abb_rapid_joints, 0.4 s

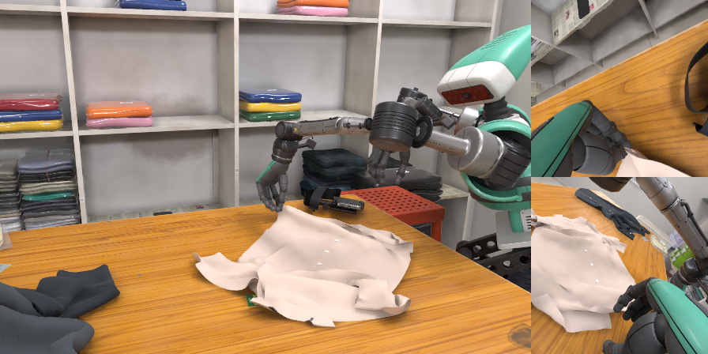R joints 122 12 -83 122 66 -69 71, 364 179 141, 6 16 -99, 67 73 16, 39, tips 15 19 125, 21 74 126, -1 73 128, -13 74 121, -27 76 109. L joints -47 144 56 73 104 -67 7, 652 255 37, -33 31 -89, -85 31 42, 0, tips 13 -45 123, 22 -50 125, 4 -46 125, -12 -47 122, -27 -49 110. Torso joints 108. Camera 172 1434 484, 39 -88 -27, -91 -41 1
T_ROB_R: MoveAbsJ [122.5,12.3,-82.7,121.6,65.7,-69.0,71.3], vmax, fine, tool0;
T_ROB_R: g_MoveTo 39.1;
T_ROB_R: Set_thumb [15.0,19.5,124.6];
T_ROB_R: Set_index [21.2,73.8,125.6];
T_ROB_R: Set_middle [-0.7,73.3,128.1];
T_ROB_R: Set_ring [-13.3,74.4,121.3];
T_ROB_R: Set_little [-27.1,76.5,109.1];
T_ROB_L: MoveAbsJ [-47.2,144.2,55.6,73.0,103.8,-67.5,6.7], vmax, fine, tool0;
T_ROB_L: g_MoveTo 0.0;
T_ROB_L: Set_thumb [13.3,-45.5,122.6];
T_ROB_L: Set_index [21.9,-49.6,125.5];
T_ROB_L: Set_middle [4.0,-46.1,125.0];
T_ROB_L: Set_ring [-12.4,-46.9,121.6];
T_ROB_L: Set_little [-27.2,-49.0,109.6];
Set_torso [108.1];

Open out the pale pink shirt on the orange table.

T_ROB_R: MoveAbsJ [122.9,-4.2,-86.3,103.3,78.1,-67.3,56.4], vmax, fine, tool0;
T_ROB_R: g_MoveTo 38.5;
T_ROB_R: Set_thumb [15.0,19.9,124.6];
T_ROB_R: Set_index [21.2,73.5,125.6];
T_ROB_R: Set_middle [-1.0,73.2,128.1];
T_ROB_R: Set_ring [-13.3,74.6,121.9];
T_ROB_R: Set_little [-27.1,76.1,109.2];
T_ROB_L: MoveAbsJ [-47.3,144.3,55.5,72.9,103.8,-67.4,6.7], vmax, fine, tool0;
T_ROB_L: Set_thumb [21.1,-83.0,98.1];
T_ROB_L: Set_index [17.9,-23.4,112.0];
T_ROB_L: Set_middle [5.4,-34.2,118.0];
T_ROB_L: Set_ring [-12.3,-47.6,121.6];
T_ROB_L: Set_little [-27.3,-49.0,109.6];
